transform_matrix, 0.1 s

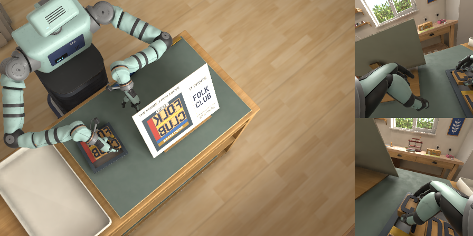R 559 -83 64, 7 58 -81, 99 -12 0, 31, tips 13 9 104, 12 67 105, 5 38 53. L 497 64 152, 15 -39 -91, -94 -35 0, 41, tips 12 -3 104, 12 -77 105, 5 -36 62. Base. Camera 1060 -242 1814, -23 25 -94, 64 77 6
right matrix: 0.097 0.993 0.068 0.559 0.807 -0.119 0.579 -0.083 0.583 -0.001 -0.813 0.064; gripper: 0.031; thumb: 0.013 0.009 0.104; index: 0.012 0.067 0.105; middle: 0.005 0.038 0.053
left matrix: 0.316 -0.937 0.147 0.497 -0.852 -0.349 -0.391 0.064 0.418 -0.002 -0.908 0.152; gripper: 0.041; thumb: 0.012 -0.003 0.104; index: 0.012 -0.077 0.105; middle: 0.005 -0.036 0.062
base: 0.000 0.000 0.000

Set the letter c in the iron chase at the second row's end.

right matrix: 0.097 0.993 0.069 0.559 0.803 -0.119 0.584 -0.086 0.588 -0.001 -0.809 0.057; gripper: 0.016; thumb: 0.014 0.021 0.103; index: 0.013 0.055 0.104
left matrix: 0.316 -0.937 0.148 0.497 -0.852 -0.349 -0.391 0.064 0.418 -0.002 -0.909 0.152; thumb: 0.012 -0.002 0.104
